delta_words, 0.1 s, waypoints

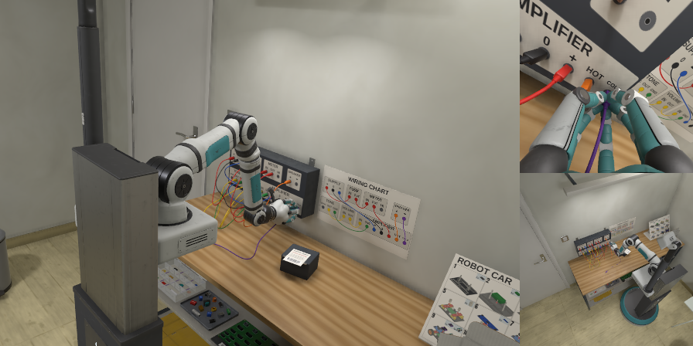R 217 766 1678, 70 17 69, 63 30 -71, 6, tips 0 -12 145, 11 -2 146, 5 9 146, -7 9 147, -11 -3 145. Base. Camera 1688, 3 34 94, 100 -9 0

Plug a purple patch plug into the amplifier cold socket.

R left 1 near 1 tipleft 1 open 25t500525482i466510470m481471470r523470468l533510471 B499500500
